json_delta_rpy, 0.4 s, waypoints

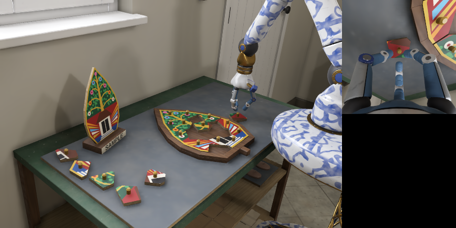R 431 -57 70, -1 0 -100, 89 46 -1, 27, tips 0 -24 147, 18 10 146, -17 10 146. Base. Camera -149 1094 653, 56 -69 -45, -75 -65 6

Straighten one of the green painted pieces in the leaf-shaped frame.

{"arm": {"position": {"x": 13.1, "y": 61.1, "z": 20.8}, "rotation": {"roll": 0.0, "pitch": 0.1, "yaw": 0.0}, "grip": 0.15, "thumb": {"thumb_x": 0.0, "thumb_y": 4.7, "thumb_z": -1.3}, "index": {"index_x": -5.0, "index_y": -1.8, "index_z": -2.0}, "middle": {"middle_x": 3.6, "middle_y": -2.5, "middle_z": -1.5}}, "base": {"forward": 0.2, "left": 0.0, "turn_left": 0.0}}
